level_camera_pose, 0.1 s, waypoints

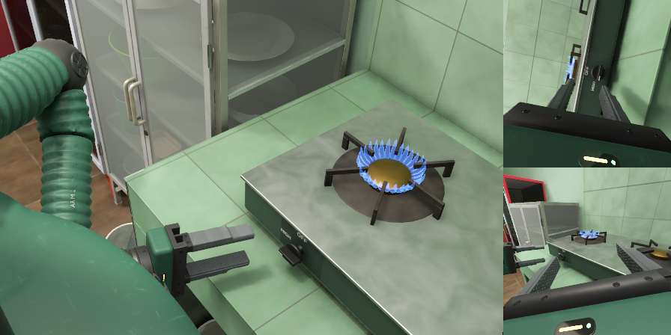R 149 582 294, 19 7 98, 96 -22 -17, 110. L 0 685 563, 92 11 37, -10 99 -5, 50. Camera 1525, 1 68 73, 100 -2 0
R537645323519507598596478483110 L500671391592511537490599495050

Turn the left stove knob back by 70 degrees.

L494667392594510531491599496050
